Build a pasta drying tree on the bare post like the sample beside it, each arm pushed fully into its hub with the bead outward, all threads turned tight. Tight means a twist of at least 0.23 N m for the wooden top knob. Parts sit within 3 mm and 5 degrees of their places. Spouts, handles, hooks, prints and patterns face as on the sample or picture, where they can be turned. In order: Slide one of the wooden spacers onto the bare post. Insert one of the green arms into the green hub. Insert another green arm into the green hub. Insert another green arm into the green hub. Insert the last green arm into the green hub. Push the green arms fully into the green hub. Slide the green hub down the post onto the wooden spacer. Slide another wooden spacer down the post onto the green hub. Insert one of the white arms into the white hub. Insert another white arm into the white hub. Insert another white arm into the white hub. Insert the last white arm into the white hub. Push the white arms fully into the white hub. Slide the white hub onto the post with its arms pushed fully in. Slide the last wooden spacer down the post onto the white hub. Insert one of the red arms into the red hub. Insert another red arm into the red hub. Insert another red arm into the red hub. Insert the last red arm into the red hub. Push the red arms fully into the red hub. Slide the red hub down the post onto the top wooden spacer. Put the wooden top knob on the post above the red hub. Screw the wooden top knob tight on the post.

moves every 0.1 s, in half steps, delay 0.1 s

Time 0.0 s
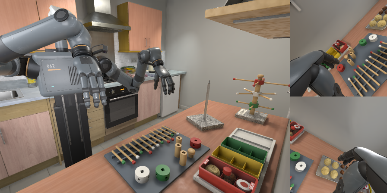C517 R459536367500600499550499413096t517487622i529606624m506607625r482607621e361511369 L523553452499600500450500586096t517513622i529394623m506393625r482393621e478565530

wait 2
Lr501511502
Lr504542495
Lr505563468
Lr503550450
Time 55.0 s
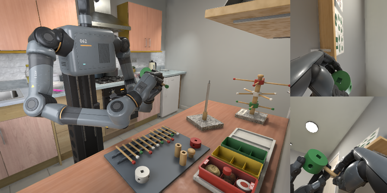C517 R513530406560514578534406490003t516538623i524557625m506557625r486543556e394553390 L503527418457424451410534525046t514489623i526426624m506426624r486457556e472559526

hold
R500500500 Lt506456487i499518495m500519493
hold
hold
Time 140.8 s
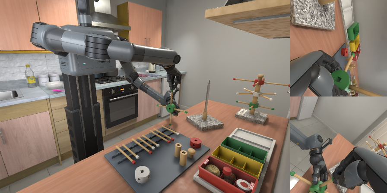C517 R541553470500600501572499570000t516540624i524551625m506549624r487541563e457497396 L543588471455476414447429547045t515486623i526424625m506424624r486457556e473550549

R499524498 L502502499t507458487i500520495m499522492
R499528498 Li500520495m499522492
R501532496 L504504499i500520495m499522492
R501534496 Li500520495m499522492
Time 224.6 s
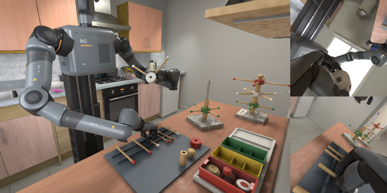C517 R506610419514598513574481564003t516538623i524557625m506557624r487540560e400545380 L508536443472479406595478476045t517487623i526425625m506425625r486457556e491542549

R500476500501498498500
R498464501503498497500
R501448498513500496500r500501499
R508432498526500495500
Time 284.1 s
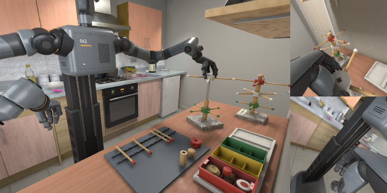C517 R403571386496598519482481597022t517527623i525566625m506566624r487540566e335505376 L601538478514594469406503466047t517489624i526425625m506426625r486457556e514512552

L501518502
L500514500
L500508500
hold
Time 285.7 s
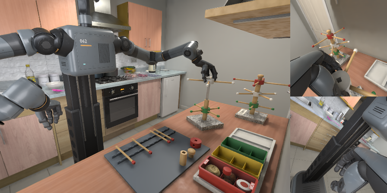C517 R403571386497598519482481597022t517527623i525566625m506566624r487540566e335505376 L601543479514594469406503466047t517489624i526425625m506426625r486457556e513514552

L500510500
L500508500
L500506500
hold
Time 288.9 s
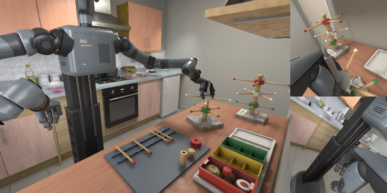C517 R403571386497598519482481597022t517527623i525566625m506566624r487540566e335505376 L602570479514594470407503464047t517489624i526425625m506426625r486457556e510522551

Lt500492500i500504500m500504499
Lt501500500i500501500m500501500
Lt500501500i500499500m500499500
Lt500501500i500498500m500498500
L500500500t499502500i500498500m500498500
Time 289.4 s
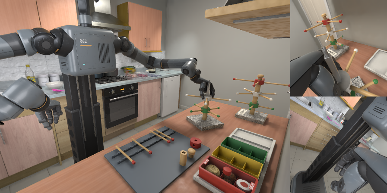C517 R403571386497598519482481597022t517527623i525566625m506566624r487540566e335505376 L602571479514594470407503464051t518491624i526424625m506424625r486457556e510522551

Lt499502500i500497500m500497500
Lt499507500i501489500m500489500r500502504
Lm500489499r500503506
Lt500502499r500502507
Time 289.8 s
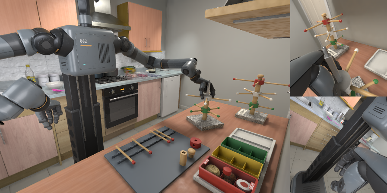C517 R403571386497598519482481597022t517527623i525566625m506566624r487540566e335505376 L602571479514594470407503464063t517496624i527416625m506417625r487458558e510522551

Lt500498499r500500506
Lt500497500r500500504
hold
L498496501r500500501
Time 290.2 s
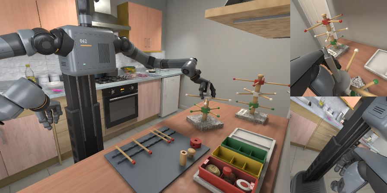C517 R403571386497598519482481597022t517527623i525566625m506566624r487540566e335505376 L602570479514594470407503464066t517495623i527412625m506412624r487460566e510522551

L497490503r500500501
L496480507
L495470510
L492462515
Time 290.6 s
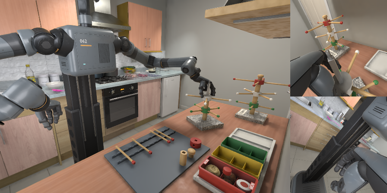C517 R403571386496598519482481597022t517527623i525566625m506566624r487540566e335505376 L601567480514594469407503464066t517495624i527412625m506412624r487460567e510521552

L490460522499502502500
L479458529495504506500
L460456534492508509500e469474544
L436456525490512509500e458476550
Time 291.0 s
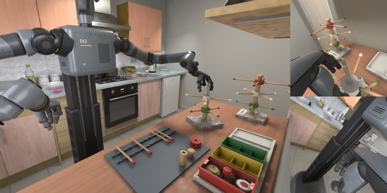C517 R403571386496598519482481597022t517527623i525566625m506566624r487540566e335505376 L597558485512594467406500466066t517495624i527412625m506412624r487460567e508515557

L417464501490516509500e458486541
L411476474490516509500
L415488450490514509500
L421498435492514507500
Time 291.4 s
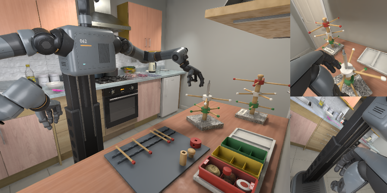C517 R403571386497598519482481597022t517527623i525566625m506566624r487540566e335505376 L577551481501591459403491477066t517495624i527412625m506412624r487460567e498512567

L428508425493514506500e504516491
L435514421495512504500e515522479
L443516417494512502500e521522473
L446520416494514502500e525526466
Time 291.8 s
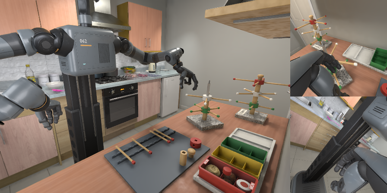C517 R403571386496598519482481597022t517527623i525566625m506566624r487540566e335505376 L565553467495589455402488486066t517495624i527412625m506412624r487460567e500515565

L454522411494514502500e528532459
L459526410494512502500e527540450
L463530409496512499500e527542442
L468534409496512499500e524544439
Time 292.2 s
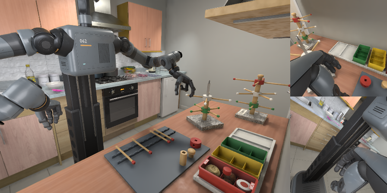C517 R403571386497598519482481597022t517527623i525566625m506566624r487540566e335505376 L555559447490588453401487496066t517495624i527412625m506412624r487460567e506522556

L471534408496512499500e518544434
L473536408495512497500e515542431
L477538407497514497500e513538430
L482542407497514497500e510536426
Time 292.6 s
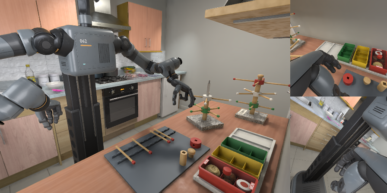C517 R403571386497598519482481597022t517527623i525566625m506566624r487540566e335505376 L548567427487587452401488506066t517495624i527412625m506412624r487460567e510531541

L486542408497514497500e506532427
L489546412497514497500e504526428
L493550410496516495500e502522427
L495554412498518492500e500518427
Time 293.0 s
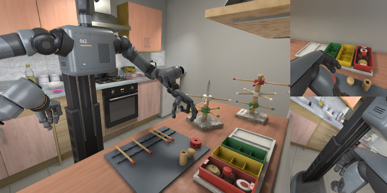C517 R403571386497598519482481597022t517527623i525566625m506566624r487540566e335505376 L545578404483586452402491519066t517495624i527412625m506412624r487460567e512539521

L496558416500520492500e500512427
L499558425500522492500e500506434
L501558439499522490500
L501548460499520490500
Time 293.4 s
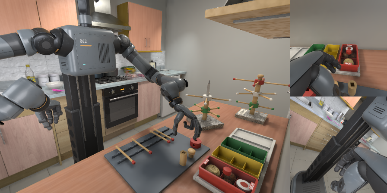C517 R403571386497598519482481597022t517527623i525566625m506566624r487540566e335505376 L544590388481588456406497535066t517495624i527412625m506412624r487460567e512540506

L501532481500514494500
L503516495
L502506501499502498500
hold
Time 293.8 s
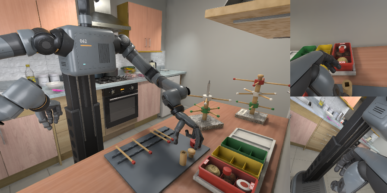C517 R403571386497598519482481597022t517527623i525566625m506566624r487540566e335505376 L544595385481588457409500541066t517495624i527412625m506412624r487460567e512540503

hold
hold
L499506498t500496500i500503500m500505500
L496512495
L493522492t500496500m500505500
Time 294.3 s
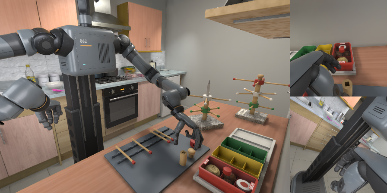C517 R403571386497598519482481597022t517527623i525566625m506566624r487540566e335505376 L544596385481588457409500541060t517492624i527414625m506415624r487460567e512540502

L492530488t500496500i500503500m500505500
L492534488m500505500
L492532488500498500500t500496500i500503500m500505500
L493526492t500496500i500504500m500505500
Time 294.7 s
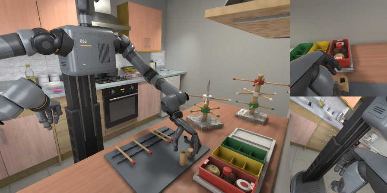C517 R403571386497598519482481597022t517527623i525566625m506566624r487540566e335505376 L542603382481588457409500541052t517488624i527417625m506421625r487460567e510542499

L496516495t500496500m500505500
Lt500496500i500505500m500505500
L500502500t500496500i500505500m500505500
Lt500496500i499506500m500505500
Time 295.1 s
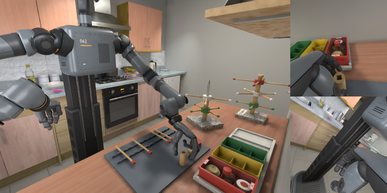C517 R403571386497598519482481597022t517527623i525566625m506566624r487540566e335505376 L541605381481588457409500541041t517483624i526423625m506427624r487460567e509542497

Lt500496500i499506500m500505500
L500500500t500495500i499507500m500505500
Lt500495500i499507500m500505500
Lt500495500i499507499m500505500
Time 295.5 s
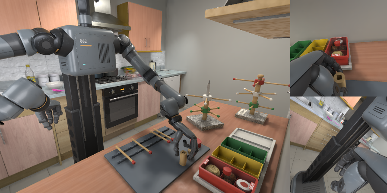C517 R403571386497598519482481597022t517527623i525566625m506566624r487540566e335505376 L541605381481588457409500541029t517478624i525431625m506434625r487460567e509542497

Lt500495500i499507499m500505500
Lt500498500i499506500m500502500
Li500501500
Lt501483496i500506498m500507497r500500499
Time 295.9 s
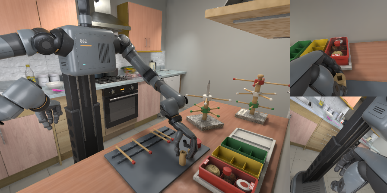C517 R403571386497598519482481597022t517527623i525566625m506566624r487540566e335505376 L541605381481588457409500541024t517477624i525437625m506436625r487460567e509542497

Lt503468489i499513495m500514494r500500497
Lt505459481i498519492m500519490
Lt505461482r500500497
Lt505461483i498521492m500521490r500500497
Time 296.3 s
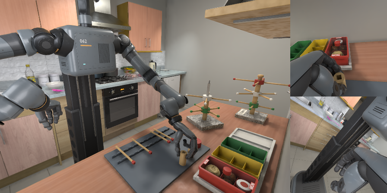C517 R403571386497598519482481597022t517527623i525566625m506566624r487540566e335505376 L541605381481588457409500541019t517472623i525437625m506437625r487460564e509542497

Lr500500497
Lr500500497
hold
Lt505461482r500499497
hold
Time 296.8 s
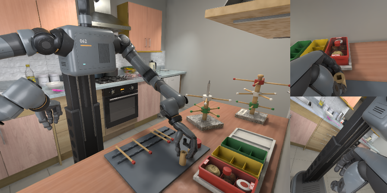C517 R403571386497598519482481597022t517527623i525566625m506566624r487540566e335505376 L541605381481588457409500541019t517473623i525437625m506437625r487460560e509542497

L500494500
L500486500r500499499
L501470502502498501500
L501458504504494505500e504496507
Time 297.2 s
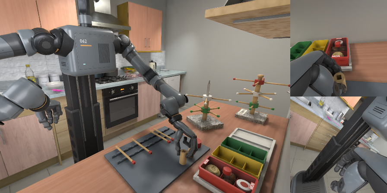C517 R403571386497598519482481597022t517527623i525566625m506566624r487540566e335505376 L542602382481589458408500540019t517473623i525437625m506437625r487458557e510541498

L504444520507486510500e506496515
L507434538510478514500
L512428557512478513500
L516428568512480511500
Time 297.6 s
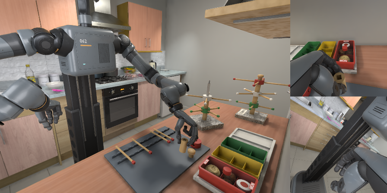C517 R403571386497598519482481597022t517527623i525566625m506566624r487540566e335505376 L542591387479589460405491529019t517472623i525437625m506437625r487458557e511540501

L522428575509480508500
L523432579508482506500e514484554
L523436581507484504500
L526438582505484503500
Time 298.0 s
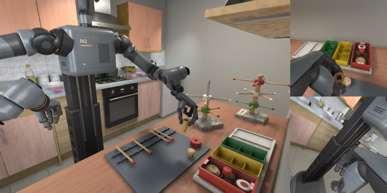C517 R403571386497598519482481597022t517527623i525566625m506566624r487540566e335505376 L547576403480591462402484514019t517472623i525437625m506437625r487458557e515537512

L528440582505484503500
L530442583507486502500e506472557
L532442582504486501500e503472555
L535446584504486499500e502470558
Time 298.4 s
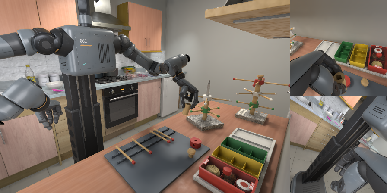C517 R403571386497598519482481597022t517527623i525566625m506566624r487540566e335505376 L553563421483592463401483502019t517472623i525437625m506437625r487458557e517531525

L535448584504486499500e500468556
L537448583504486499500e497466555
L540450582503484497500e493464556
L543452583501484498500e490464553
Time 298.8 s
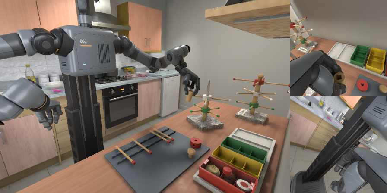C517 R403571386497598519482481597022t517527623i525566625m506566624r487540566e335505376 L561551439489592464402484491019t517472623i525437625m506437625r487458557e517524537

L544454581501486498500e487466549
L546456580501486496500e486468546
L550458579501484496500e485470542
L552460581500482494500e482476539
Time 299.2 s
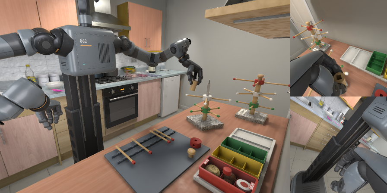C517 R403571386497598519482481597022t517527623i525566625m506566624r487540566e335505376 L571541457496593463403487480019t517472623i525437625m506437625r487458557e514517548

L556462578500482492500
L560466576500480492500
L563470575497478490500
L564474571495476489500e488494516
